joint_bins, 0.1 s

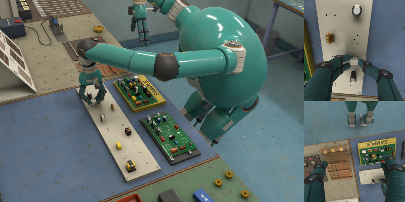R joints 145 64 -70 119 125 -98 1, 362 -86 207, 0 0 -100, 0 100 0, 126, tips 0 -75 146, 12 74 147, -12 74 147. L joints 128 46 -88 70 -74 87 56, 612 89 39, -4 0 -100, 99 10 -4, 15, tips 0 16 146, 12 -16 147, -12 -16 147. Torso joints 328. Base. Camera 802 1104 834, -32 -72 -61, -93 37 5

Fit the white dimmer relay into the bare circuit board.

128 128 128 128 128 128 128 255 128 128 128 128 128 128 128 128 128 131 135 128 139 130 130 143 1 128 128 128 128 128 128 128 128 128 128 128 128 128
